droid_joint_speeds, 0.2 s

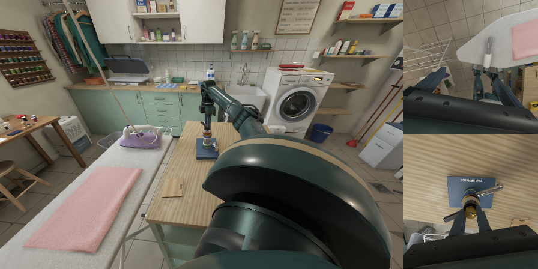R joints 58 70 -34 48 -116 102 102, 408 -678 188, 0 0 -100, -75 66 0, 24. L joints -24 137 37 88 132 -94 25, 436 321 428, 0 0 -100, 0 -100 0, 110. Torso joints 478. Base. Head -58 33. Camera 76 -76 565, 44 -71 -55, -85 -53 0

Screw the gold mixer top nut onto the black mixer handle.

[-0.01, -0.01, 0.03, 0.01, -0.03, 0.01, 0.60, 0.86, 0.00, 0.00, 0.00, 0.00, 0.00, 0.00, 0.00, 0.00, 0.000, 0.000, 0.000, 0.00, 0.00, 0.00]
